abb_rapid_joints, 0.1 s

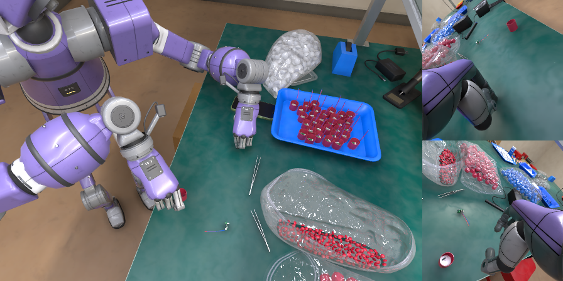R joints 115 9 -81 108 46 -99 86, 490 100 873, 0 0 -100, 100 9 0, 21, tips 17 22 107, 16 72 108, 6 44 74, -10 40 66. L joints 17 43 34 117 75 -86 -37, 384 380 766, -1 0 -100, -78 62 1, 0, tips 21 -44 80, 16 -56 127, 6 -43 74, -10 -40 66. Torso joints 304. Camera 777 36 1453, -51 32 -80, 52 85 1
T_ROB_R: MoveAbsJ [114.8,8.6,-81.3,107.6,45.5,-99.1,86.2], vmax, fine, tool0;
T_ROB_R: g_MoveTo 21.4;
T_ROB_R: Set_thumb [17.1,21.6,106.7];
T_ROB_R: Set_index [16.5,72.5,108.1];
T_ROB_R: Set_middle [6.2,43.7,74.4];
T_ROB_R: Set_ring [-10.1,40.3,66.1];
T_ROB_L: MoveAbsJ [16.8,43.4,34.1,117.1,75.1,-86.1,-37.0], vmax, fine, tool0;
T_ROB_L: g_MoveTo 0.0;
T_ROB_L: Set_thumb [21.2,-43.7,80.4];
T_ROB_L: Set_index [15.8,-56.1,126.7];
T_ROB_L: Set_middle [6.2,-43.5,74.4];
T_ROB_L: Set_ring [-9.6,-40.4,65.8];
Set_torso [303.6];

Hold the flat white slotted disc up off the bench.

T_ROB_R: g_MoveTo 21.7;
T_ROB_R: Set_thumb [17.0,21.5,106.7];
T_ROB_R: Set_index [16.2,72.5,108.0];
T_ROB_R: Set_middle [6.1,43.1,74.2];
T_ROB_R: Set_ring [-10.2,40.3,66.4];
T_ROB_L: MoveAbsJ [14.9,42.6,39.1,119.9,74.0,-86.9,-31.6], vmax, fine, tool0;
T_ROB_L: Set_thumb [21.1,-43.7,80.0];
T_ROB_L: Set_index [14.5,-63.5,127.9];
T_ROB_L: Set_middle [6.2,-43.3,74.3];
T_ROB_L: Set_ring [-9.6,-40.5,65.8];
